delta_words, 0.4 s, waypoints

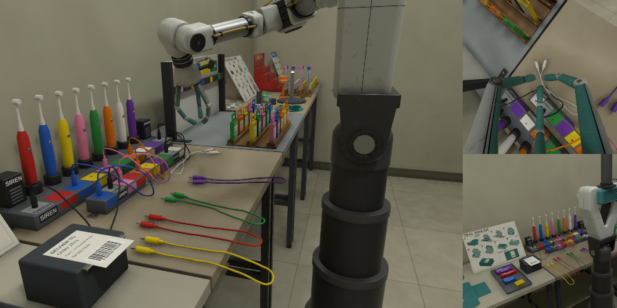R -107 253 1142, 15 90 41, -10 43 -90, 22, tips 0 -18 199, 15 8 199, -15 9 200. Base. Camera 391, 0 31 95, 100 1 0

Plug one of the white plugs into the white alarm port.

R left 15 down 63 away 29 tipaway 14 cw 26 open 1t500500500i500500500m500500500 B500500500
